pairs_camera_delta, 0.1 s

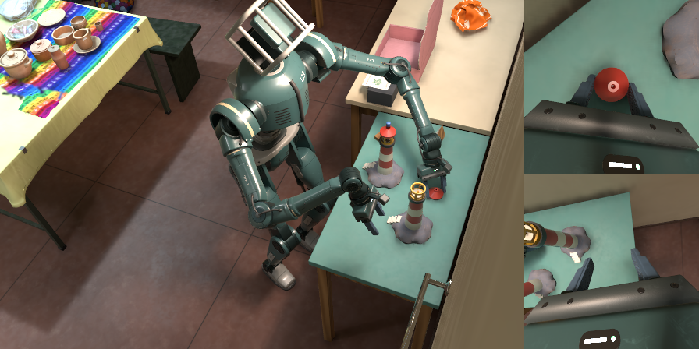R 369 152 1713, 50 66 56, -37 75 -55, 67. L 660 66 2042, 22 88 43, -96 27 -6, 57. Base. Camera 1713, -13 -63 -77

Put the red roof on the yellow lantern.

R: position x=+0 y=+0 z=+0 | L: position x=+0 y=+0 z=+0 rotation rx=+0.0 ry=+0.0 rz=-0.1 grip=-8 | base forward=+0 left=+0 turn_left=+0.0
